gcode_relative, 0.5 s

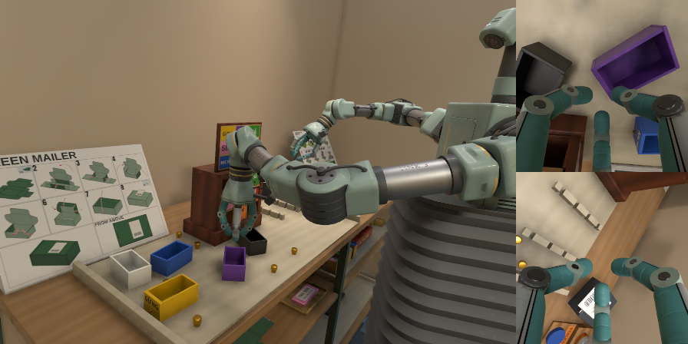R 523 -386 237, 55 31 -77, 83 -25 49, 24, tips 0 -20 146, 17 10 147, -17 10 146. L 603 90 93, 0 0 -100, -27 96 0, 24, tips 0 20 147, 17 -10 147, -17 -10 147. Base. Camera 388 837 456, 22 -95 -24, -97 -24 9

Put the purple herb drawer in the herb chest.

T1 G91 G1 X0.0 Y0.0 Z0.0 A0.0 B0.0 C0.0 S24.3
T2 G91 G1 X-0.6 Y0.7 Z-28.8 A-0.4 B0.2 C1.0 S21.6
T2 M100 (thumb) 0.0 -2.4 0.8
T2 M100 (index) -1.5 1.0 -0.1
T2 M100 (middle) 1.6 1.1 0.0
